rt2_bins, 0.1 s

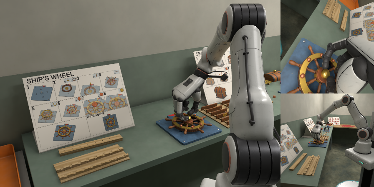R 330 -447 47, -6 -7 -100, 71 70 -9, 1, tips 10 49 155, 38 79 155, 9 63 99, -14 59 88, -31 58 79. Base. Camera 81 583 603, 39 -84 -38, -91 -42 -1

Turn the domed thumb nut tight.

0 128 128 128 128 128 128 255 128 128 128 127 128 128 128 128 128 128 128 128 128 128 128 128 128 128
